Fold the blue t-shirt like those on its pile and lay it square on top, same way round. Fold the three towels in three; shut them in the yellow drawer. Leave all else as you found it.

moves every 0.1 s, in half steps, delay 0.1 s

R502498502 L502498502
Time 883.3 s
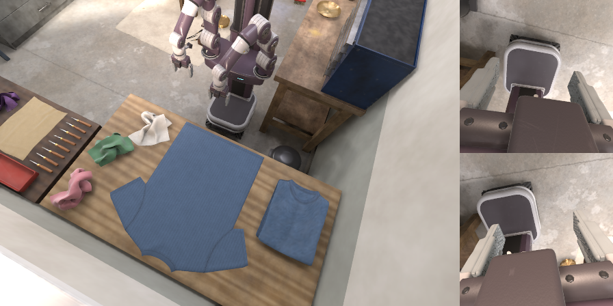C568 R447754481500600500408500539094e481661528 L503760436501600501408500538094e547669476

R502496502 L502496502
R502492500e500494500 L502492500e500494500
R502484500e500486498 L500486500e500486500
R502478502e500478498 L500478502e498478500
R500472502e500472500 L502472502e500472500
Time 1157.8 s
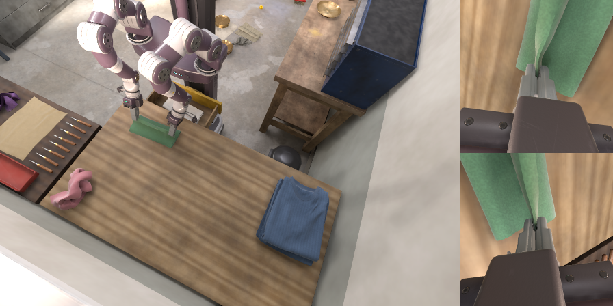C568 R389756398490583445468445423005e392643412 L440758379464582456524554581004e445646385

R507524518492500502500 L507526516494502506500
R503518510494500500500 L505518510496502504500
R502510506496500500500 L504508506498500502500
hold
L500500502
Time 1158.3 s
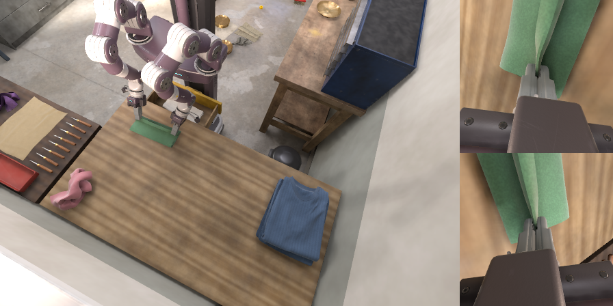C568 R390761400490580441468441426005e392651411 L441763381462580454523557579004e445654385

hold
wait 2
R500500500 L500498500
L498498500
R500498500
hold
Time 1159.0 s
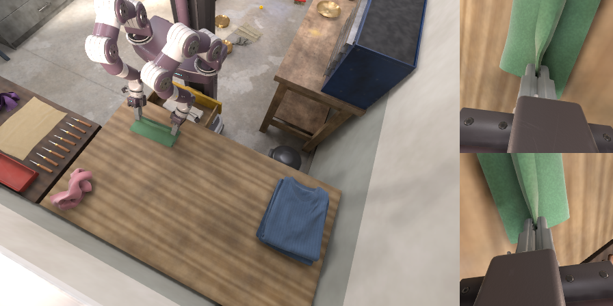C568 R390761400490580441468441426005e392651411 L441763381462580454523556579004e444654385

hold
hold
R504496506502500500524 L504496504500500500524
R505494510504500498500 L506494508504500498500
R505490514508500498500 L505492514506500496500
R507486518512500497500 L507488520510500493500
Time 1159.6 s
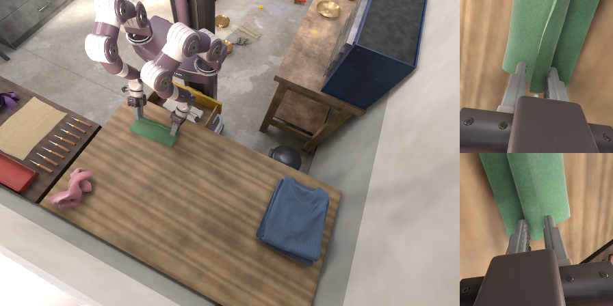C568 R390760401490582443468443424029e393648411 L441762382462581456524555580028e444652386

R511480523518500495500 L509480525517500487500
R511474525526500494500 L510472527523500483500
R509468519532500494500 L509466519525500481500
R505462510532500496500 L504460508523502479500
R502454504532500496500 L502454504523502477500
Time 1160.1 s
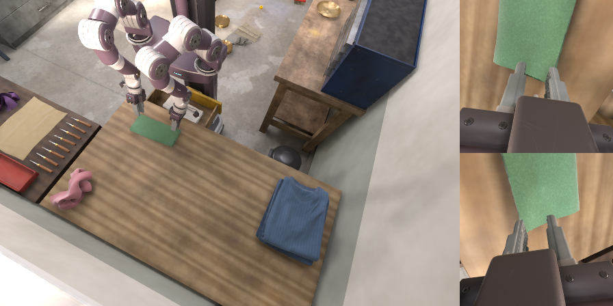C568 R392753406494593463466463414029e395631414 L443755387475593472530535589028e445633389

R502452502530500494500 L502452504523500479500
R502468502518500495500 L502468504515500487500
hold
R500498502502500500500 L500498500
hold
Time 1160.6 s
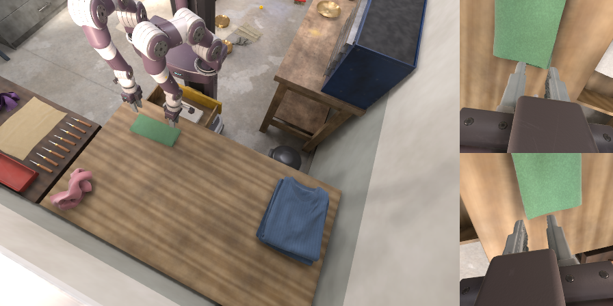C568 R393746407497598479465479409029e395620418 L444747388486598484534520592028e447622392

hold
R500500500500506498518 L500498500502492500518
R500500498500514496500 L500500498504484502500
R498502496500524494500 L498502496506476504500
R496502494502530492500 L498502494508472504500
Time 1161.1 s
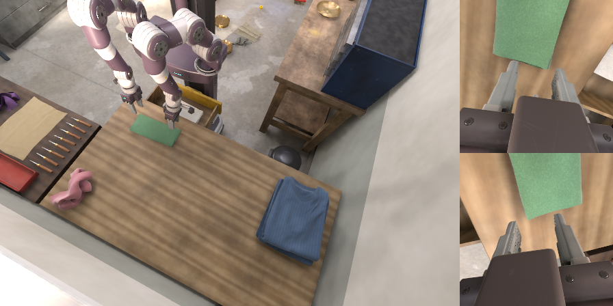C568 R392746406497598480457481412047e394621418 L443748387486598485526518595046e448622391

R496502492503532490500 L498502492508468504500
R498504494503534490500 L498502492508468504500
R498504494501534490500 L498502494508468504500
R498502494501532490500 L498502494508468504500
R498502494502532492500 L498502494508468504500
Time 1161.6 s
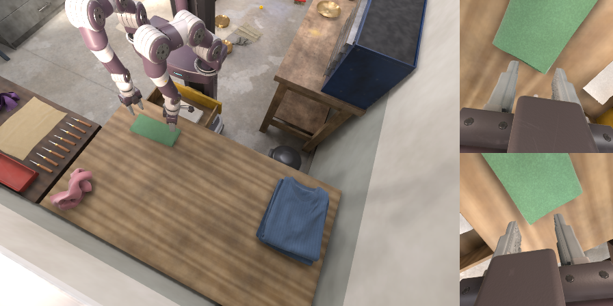C568 R391747404501598482430488429047e392621417 L443749385486598489495511599046e449623389

R498502494502534492500 L498502494508468504500
R498504494502534492500 L498502494508468502500
R496504494502532492500 L498504494508468502500
R496502496505532490500 L498504492508468502500
R498502494505532490500 L498502492508468504500
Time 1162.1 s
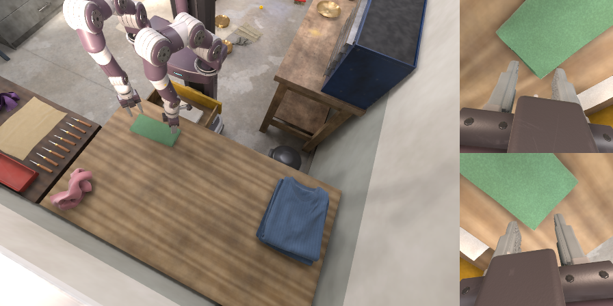C568 R390748402503599485411496455047e390623416 L442750382486599492464503593046e450624386

R498504494502534492500 L498502494508468502500
R498504494502534492500 L498502494508468502500
R498502494504532492500 L498502494508468502500
R498502494504532492500 L498502494508468502500
R496504494504534492500 L498502494508468502500
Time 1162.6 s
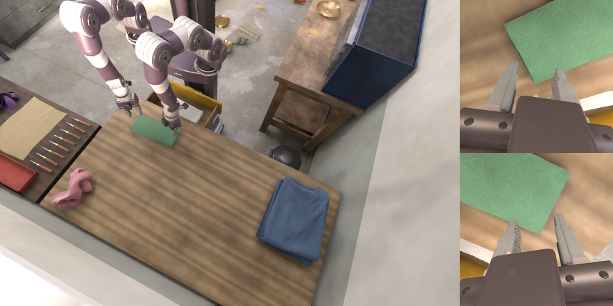C568 R389749400506599487401504485047e387624413 L441751380486599495437495577046e450624384

R498504496504534492500 L498502494508468502500
R498502494504534492500 L498502492508466502500
R498502494504534494500 L498504494508466500500
R498504496504532494500 L498502494508468500500
R498502496504532492500 L498502494508470502500
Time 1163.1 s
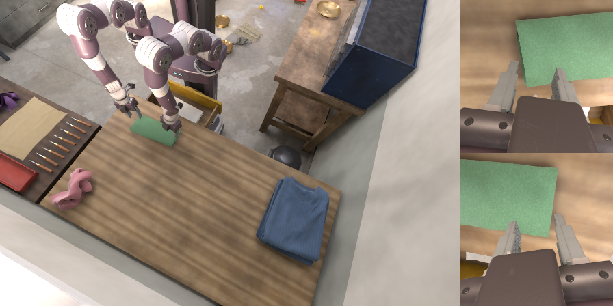C568 R388751398509599489402511518047e385625411 L441752378486599499416489553046e451626381

R498502496504526494500 L498502494506474502500
R500502498504518496500 L500500496504482500500
R500500500502510498500 L500500500502490500500
hold
hold
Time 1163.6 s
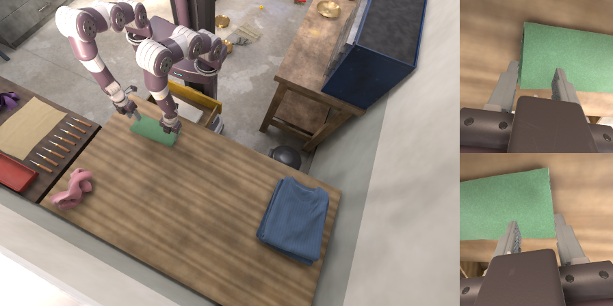C568 R388751396511599491407513535047e384626411 L440753376485599500408486536046e451626379

hold
hold
R500514500 L502514504
R498532498 L504532506
R496544498 L506544508
R496548498 L506548508
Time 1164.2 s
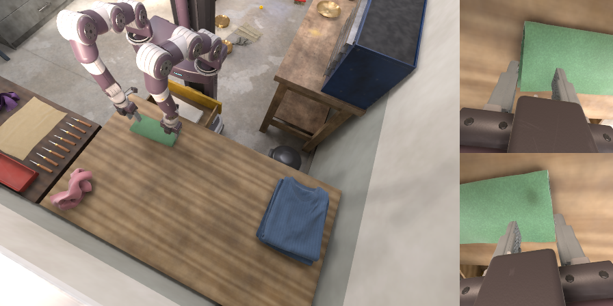C568 R387756396511599491407514535047e383632408 L441758377485599500408486537046e450633377

R498542500 L502542504
R500532502 L502532504
R500520502 L502520502
R500510500 L500510502
hold
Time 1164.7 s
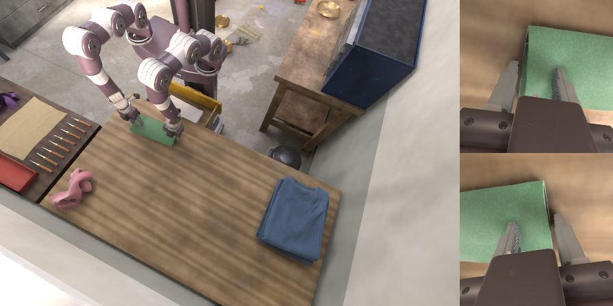C568 R387766395511599491407514535047e382640406 L441767378485599500408486537047e448641375

L502504502
hold
hold
R500504502
R500506502
hold
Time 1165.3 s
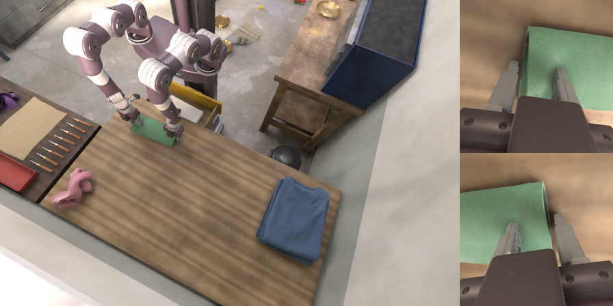C568 R387766395511599490407514535047e382641406 L441767378485599500408486537046e448641375

hold
R506504498498500496492 L496504504502502504492
R510504499496500492500 L492504506504502506500
R508504498498502494495 L494504506502500504495
hold
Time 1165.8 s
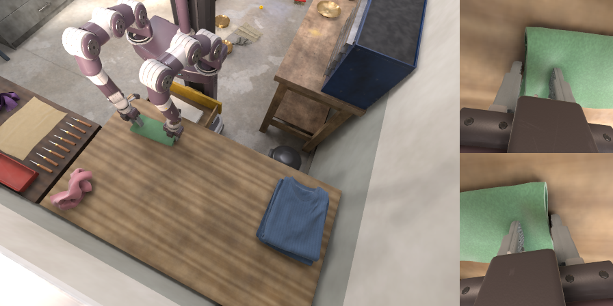C568 R388766395515598489408518535036e381641406 L440767378482598502409482537035e449641374

R504504500500500500500 L500504502
hold
hold
hold
R506504498496500494492 L496504502504500506492
R510504499495500488500 L492504504505500512500
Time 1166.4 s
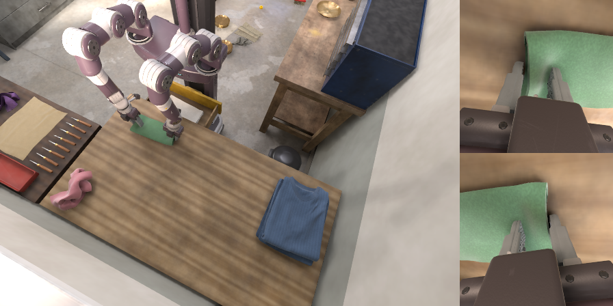C568 R388766395515598489408518535036e380641406 L440767378481598502409482537035e450641374

R508504500496500492496 L492504504503500510492
L496504504502500504496
R504504502500500498500
hold
hold
